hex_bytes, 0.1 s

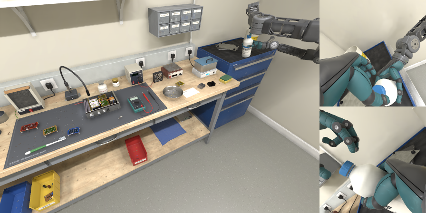R 792 520 1423, -96 18 -23, -24 0 97, 50, tips 21 17 124, 20 84 125, 4 81 124, -15 83 122. L 807 414 1429, -2 100 -1, -78 -2 -63, 60, tips 28 -3 124, 24 -78 125, 6 -78 125, -10 -40 66. Base. Camera 1346, -1 66 75, 100 1 0

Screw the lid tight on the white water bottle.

800800800800800800A2A7F27FD8078008008008008008008008008007FF8078077F47F66257DD7EB7E9800800800800800800800800800800800800800
